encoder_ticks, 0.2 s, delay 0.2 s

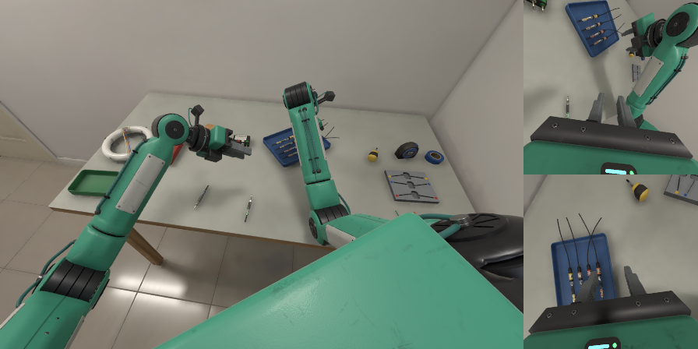R joints 31 11 9 93 -24 -116 -118, 606 -481 925, 2 -45 -89, -100 -4 0, 50. L joints 49 2 -49 87 75 -75 -156, 556 -188 1010, -13 -79 -60, -53 -46 72, 24. Torso joints 678. Camera 125 -36 1464, 57 -28 -77, -44 -90 0
2405,2169,2154,3110,1775,731,703,50,2606,2076,1495,3041,2902,1197,277,24,678

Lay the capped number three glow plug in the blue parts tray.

2405,2102,2214,3160,1675,729,617,50,2605,2077,1494,3042,2901,1197,277,24,678
